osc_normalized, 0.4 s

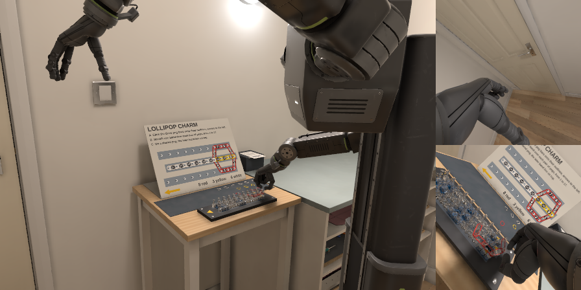R 143 -400 39, -1 0 -100, 76 -65 0, 2, tips 15 28 90, 15 51 91, 5 36 61, -8 34 53, -18 33 48. L 568 71 461, 0 0 -100, -100 0 0, 81, tips 13 10 103, 18 -89 104, 3 -89 105, -11 -90 102, -24 -88 86. Base. Camera 238 682 466, 7 -97 -23, -100 -8 1

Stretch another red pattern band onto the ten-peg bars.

[0.030, 0.042, 0.025, 0.000, 0.000, 0.000, 0.84, 0.000, 0.000, 0.000, 0.000, -0.004, 0.007, 0.000, 0.000, 0.000, 0.001, -0.003, 0.009, 0.000, 0.000, 0.000, 0.003, 0.000, -0.002, 0.000, 0.000, 0.000, -1.00, 0.000, 0.000, 0.000, 0.000, 0.000, 0.000, 0.000, 0.000, 0.000, 0.000, 0.000, 0.000, 0.000, 0.000, 0.000, 0.000, 0.000, 0.000]
